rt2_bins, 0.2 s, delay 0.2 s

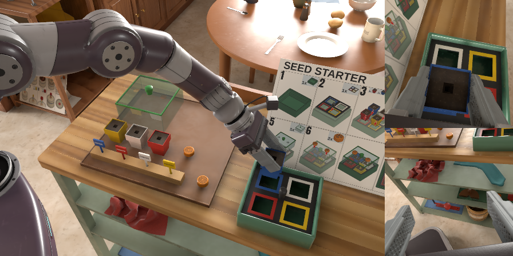R 289 -217 1024, 33 80 -50, 92 -40 -4, 94. L 647 121 984, 50 -49 -72, -70 -72 0, 50. Base. Camera 284 -286 1609, 25 66 -71, 92 -39 -4

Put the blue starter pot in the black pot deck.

0 128 128 128 128 128 128 0 128 128 114 128 128 128 152 128 128 128
